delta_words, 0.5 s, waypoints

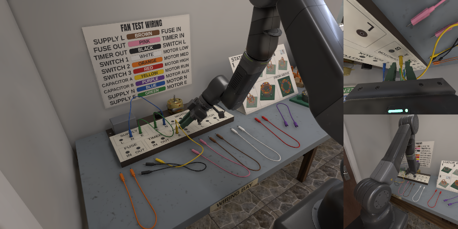R 6 443 687, -71 71 3, -3 2 -100, 24. Base. Camera 1335, -4 49 87, 100 9 0

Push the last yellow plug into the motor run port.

R right 42 up 87 near 13 tipnear 3 cw 7 tipleft 3 B500500500
